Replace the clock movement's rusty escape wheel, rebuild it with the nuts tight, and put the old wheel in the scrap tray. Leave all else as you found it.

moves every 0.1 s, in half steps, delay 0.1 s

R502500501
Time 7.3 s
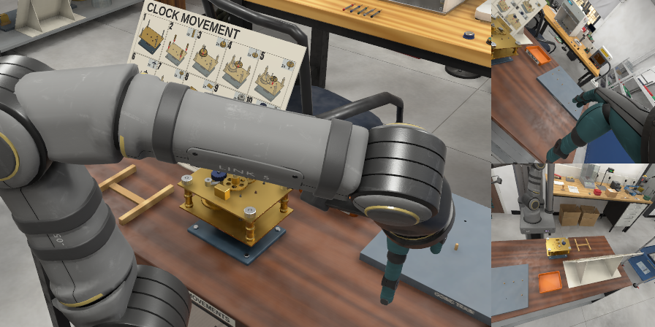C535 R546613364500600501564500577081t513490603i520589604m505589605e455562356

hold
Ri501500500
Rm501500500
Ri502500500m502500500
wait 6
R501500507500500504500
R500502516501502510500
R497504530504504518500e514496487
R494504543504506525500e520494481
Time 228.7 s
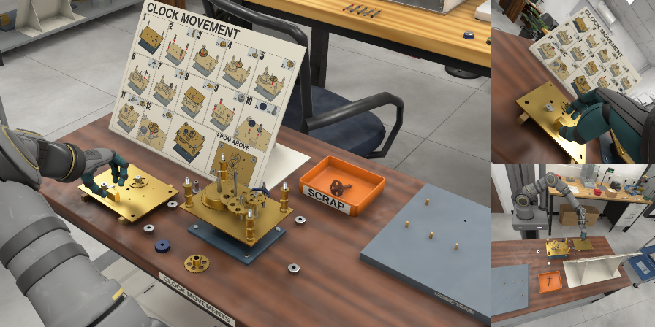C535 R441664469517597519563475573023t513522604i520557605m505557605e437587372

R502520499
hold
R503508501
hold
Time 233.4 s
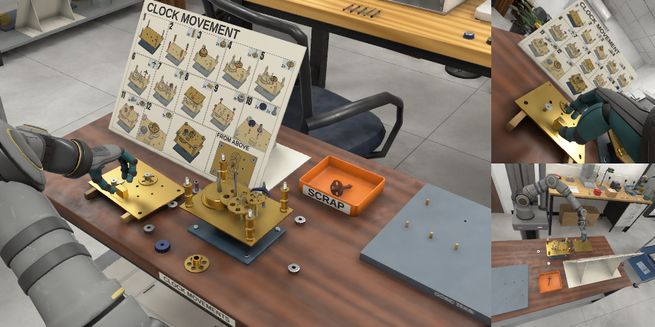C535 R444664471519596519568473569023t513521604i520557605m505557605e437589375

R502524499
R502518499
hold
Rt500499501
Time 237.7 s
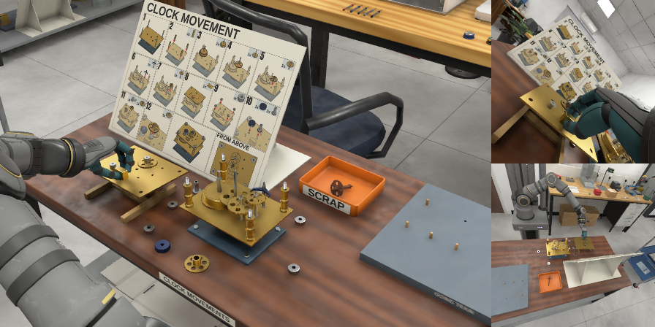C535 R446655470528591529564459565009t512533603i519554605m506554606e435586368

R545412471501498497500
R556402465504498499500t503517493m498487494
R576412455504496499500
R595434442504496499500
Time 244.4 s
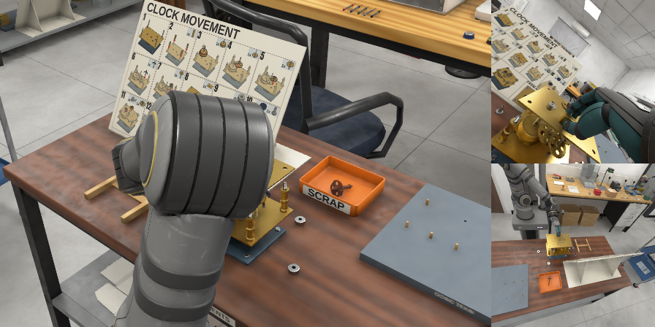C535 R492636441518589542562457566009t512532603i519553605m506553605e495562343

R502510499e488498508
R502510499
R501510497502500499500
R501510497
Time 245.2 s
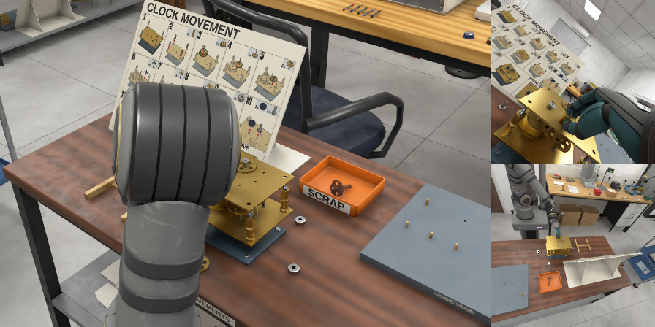C535 R492640441518589542561456565009t512532603i519553605m506553605e490561345

hold
hold
R500498500502498499500
R500500500502496499500
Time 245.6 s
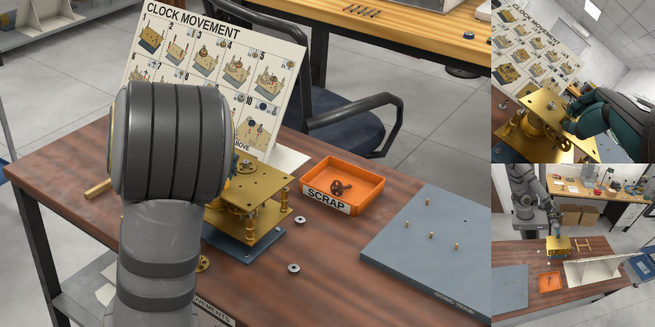C535 R492640441518589542561456565009t512532603i519553605m506553605e489560345

R500502500
R502504499502496499500
R502508499
R502510499
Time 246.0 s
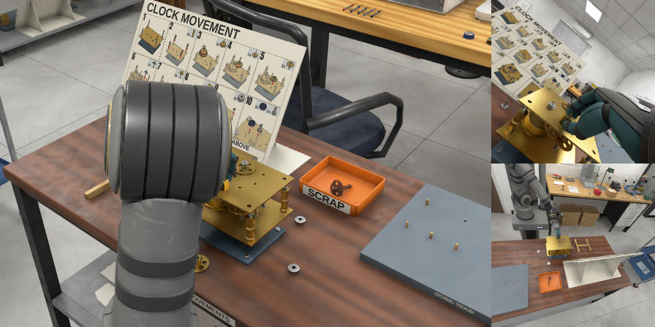C535 R492641442517589543560456567009t512532603i519553605m506553605e488560345

R502510499502500499500
R500510500e404498501
R500514500e391502501
R500508500500500500500
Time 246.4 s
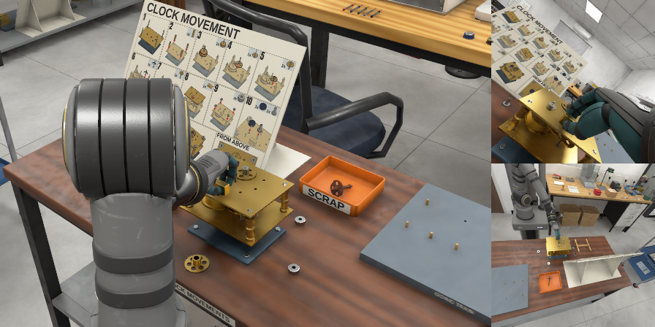C535 R492644441517588544560456567009t512532603i519553605m506553605e481560346

R502508499497500503500
R503506501494498506500
R503504501490498507500
R503504501488498510500e496500499
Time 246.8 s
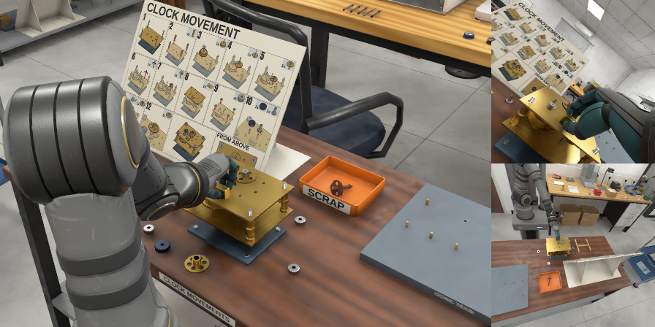C535 R492645441514590541561460569009t512532603i519553605m506553605e472560346

hold
R503502501495500504500
hold
hold
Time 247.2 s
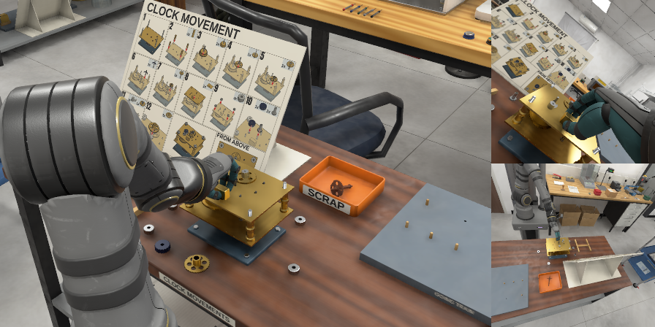C535 R492646441511592537561464570008t512532603i519553605m506553604e470560346

R502496499502500499500
Re504500499
hold
hold
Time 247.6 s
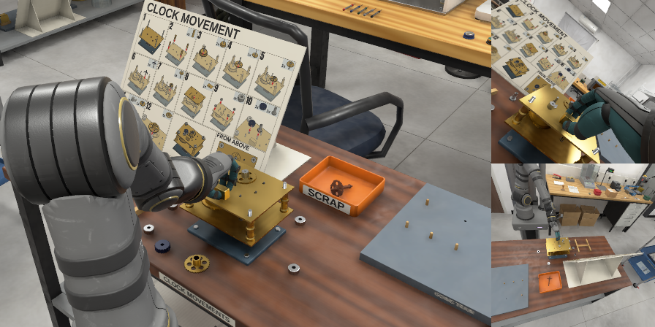C535 R492645441511592538561464570008t512532603i519553605m506553604e470560345

hold
hold
R503500501500500500500t501509497i500495498m499494498
R503498501t499500500i500499500m500499500
Rt500499500i500501500m500501500
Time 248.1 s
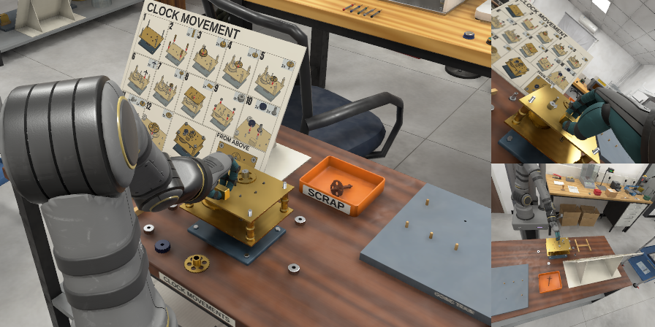C535 R492645441512592538561464570009t512531603i520553605m506553605e470560346

R502494499t500499500i500502500m500502500e492502494
R502480499498500501500t500499500i500502500m500502500e467504481
R502462499497500499500t500501500i499500500m500500499e436508470
R497456503492500488500t500497500i500503500m500503500e435510475
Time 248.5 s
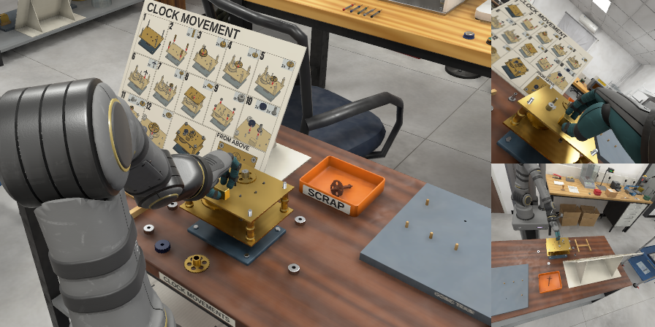C535 R493644441512592537561464570014t512528604i520555605m506555605e469560345

R485462507485500480500i500502500m500502500
R463480514480498483500t500494500
R435492521477494493500t501495500m500501500e538494519
R402496529477492505500t501496500e517500528
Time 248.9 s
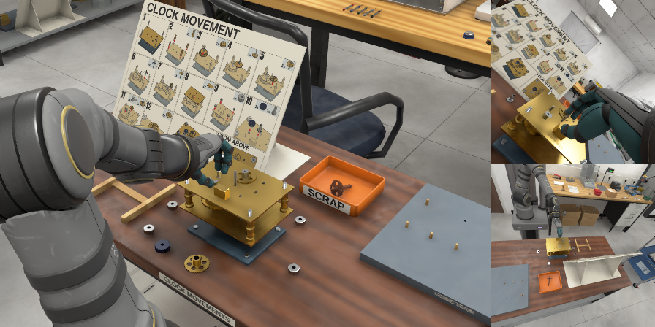C535 R489638443520593530558465573020t512525604i519557605m506557605e462561342

R377498535476490512500t501497500i501501500m500501500
R367522538474488517500
R375554536473486519500
R414598525471486520500
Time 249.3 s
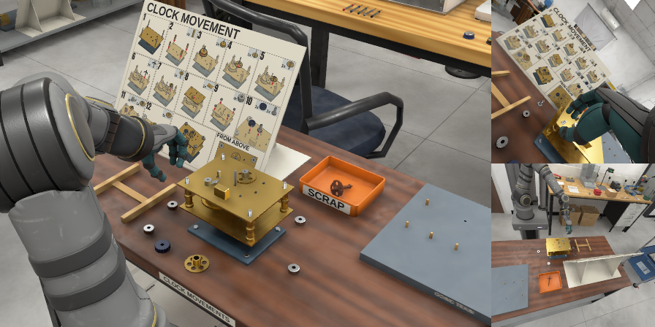C535 R469640448513598517555479581024t513521604i520558605m506558605e461562347

R454626515473488519500
R487624506478490517500
R501602502485492513500
R504562499
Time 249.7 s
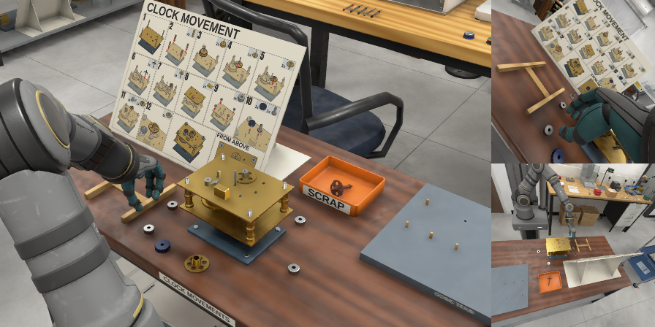C535 R460659451502600502551497586024t513521604i520558605m506558605e452568359

R504530499
R504508499499500503500
hold
R502500499
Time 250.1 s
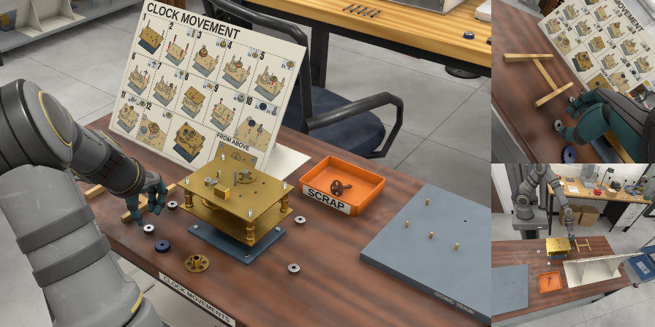C535 R460665450500600500550500587024t513521604i520558605m506558605e451571364

hold
R502506499
R501518497
R503532497
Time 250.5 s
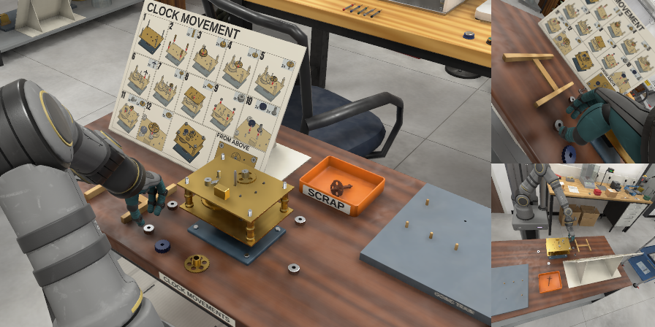C535 R460666450500600500550500587024t513521604i520558605m506558605e451571364

R501538497
R501534497
hold
hold
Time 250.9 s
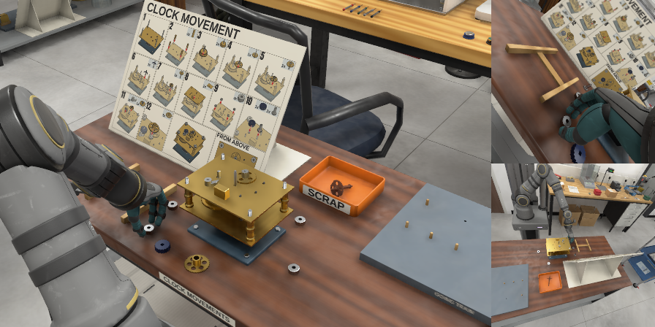C535 R460672450500600500550500587024t513521604i520558605m506558605e448574366

hold
hold
Rt500503500i500496500m499496500
hold
Ri500495500m500496500
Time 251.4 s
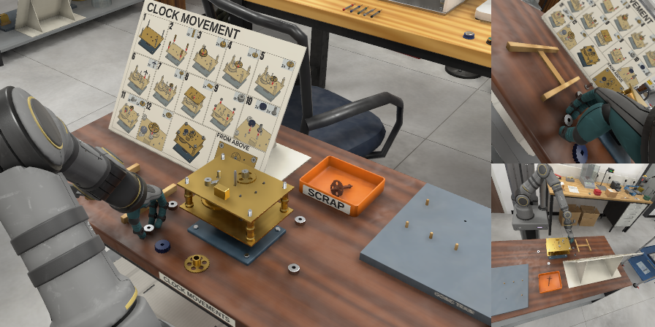C535 R460672450500600500550500587021t513522604i520556605m505556605e447574366

Rt500503500i500495500m500496500
Ri500495500m500496500
Rt499502501i500495500m500496501
Rt500498501i499500500m500496501
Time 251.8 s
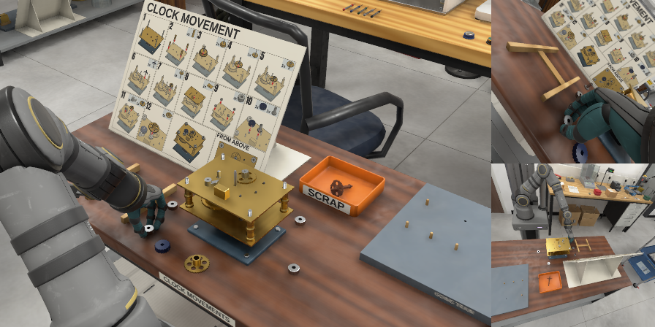C535 R460672450500600500550500587014t513524604i521551606m505551605e447574366

Rt499500500i499499500m500500499
Rt501506498i499497499m500499498
Rt501512497i499494498m500497498
Rt501509497i500495498m500498499
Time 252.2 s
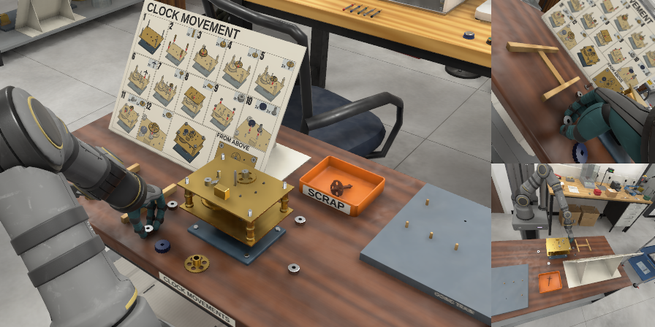C535 R460672450500600500550500587013t513525604i520550606m505550605e447574366

Rt501508498i499494498m500497499
hold
hold
R502480499t501508498
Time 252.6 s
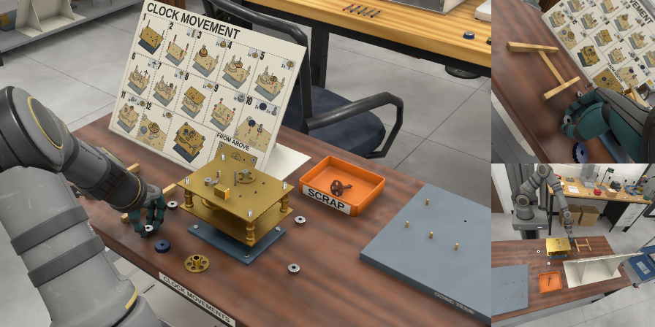C535 R460672450500600500550500587012t513525604i520550605m506549605e447574366

R504460501500494500500
R506446500500470500500
R513446500498444501500
R513454500498430501500
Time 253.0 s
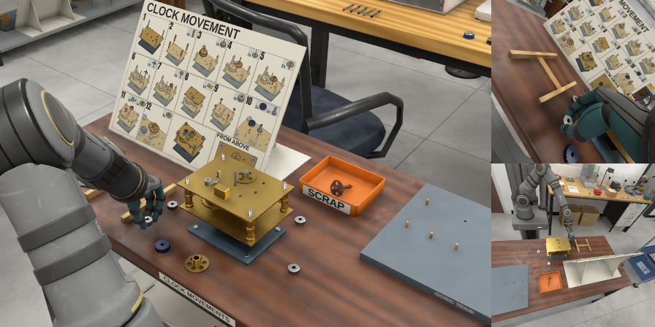C535 R460666450500600499542501591012t513525604i520550605m506549605e451571364

R513460500500430500500
R513464500502436499500t502510497i499494498m499497499e594476491
R511466501503438501500t502512496i499493497m499496498e588484493
R513466500501440502500e584492494
